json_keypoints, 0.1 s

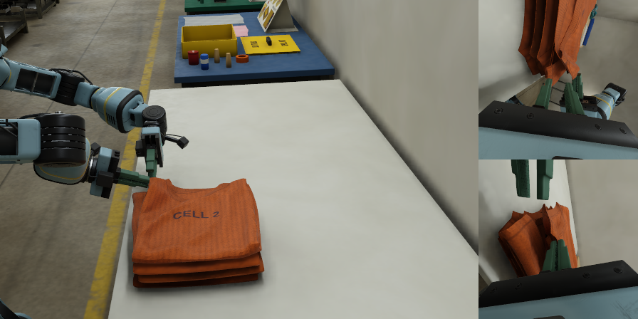R 484 80 927, 93 10 -34, 34 3 94, 2. L 490 178 903, 0 -94 -33, 0 -33 94, 25. Base. Camera 684 -1258 1584, 3 91 -41, 100 -4 -3
{"right": {"points": [372.1, 68.2, 968.1, 480.5, 79.6, 916.7, 488.0, 80.2, 937.5]}, "left": {"points": [489.8, 291.3, 943.6, 490.2, 170.7, 924.9, 490.2, 185.9, 882.1]}, "base": [0.0, 0.0, 0.000]}

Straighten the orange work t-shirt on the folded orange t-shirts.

{"right": {"points": [374.8, 65.2, 973.9, 483.0, 76.5, 922.0, 491.0, 77.1, 944.2]}}
